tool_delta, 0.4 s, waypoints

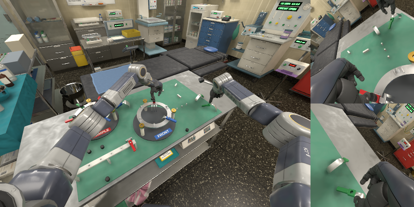R 373 515 589, 0 100 0, 53 0 85, 17, tips 15 25 124, 15 70 125, 7 43 74, -10 40 66, -21 39 60. L 7 473 577, 0 100 1, -72 1 -70, 16, tips 14 -25 124, 15 -69 125, 7 -43 74, -10 -40 66, -21 -39 59. Base. Camera 606, 0 68 73, 100 0 0

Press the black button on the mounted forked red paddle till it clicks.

R501501501500500500501t500500500i500500500m500500500r500500500l500500500 L500501526499500500501t501501502i500500500m500499500r500500500l500500500 B500500500
